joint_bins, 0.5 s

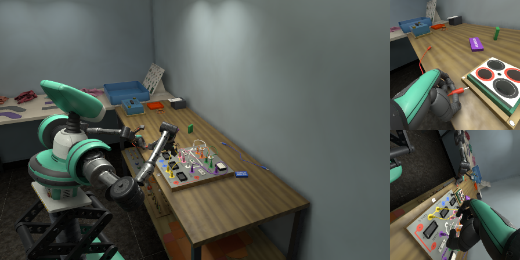R joints 104 96 -65 123 123 -71 -64, 438 -292 1005, 43 -4 -90, 9 100 0, 20, tips 17 23 107, 17 71 108, 6 44 74, -10 40 66, -21 39 60. L joints 70 49 -67 120 23 -93 125, 571 162 803, 38 -27 -88, -59 -81 0, 0, tips 18 -36 105, 19 -56 107, 6 -45 63, -10 -42 56, -22 -42 51. Torso joints 147. Base. Camera -282 -1261 1667, 61 68 -41, 74 -67 0

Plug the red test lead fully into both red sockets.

128 128 128 128 128 128 128 66 128 128 127 128 128 128 128 128 128 128 128 128 128 128 128 148 144 133 149 119 131 87 1 126 136 133 126 121 133 128 127 127 128 127 127 127 127 127 128 128 128 128
